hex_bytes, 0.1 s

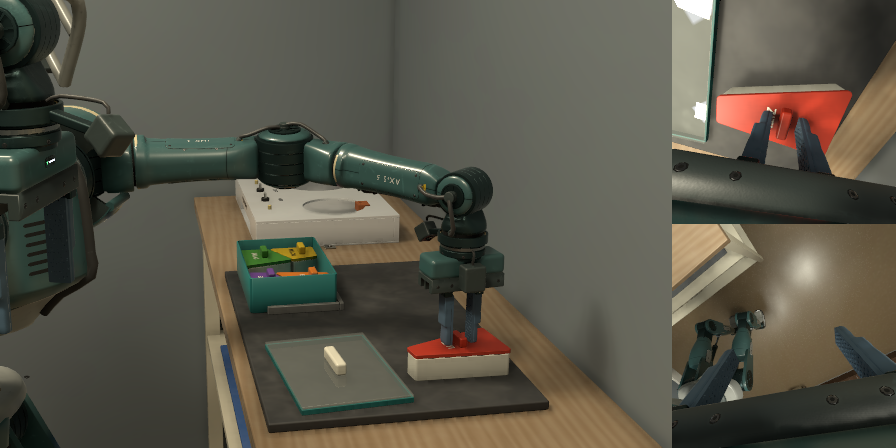R -243 268 771, 0 100 0, -14 0 -99, 110. L 178 534 1355, 0 100 0, 95 0 33, 27. Base. Camera 603, 0 26 96, 100 0 0

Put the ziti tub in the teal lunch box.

8008008008008008000008017FF806800800800FF4800800800
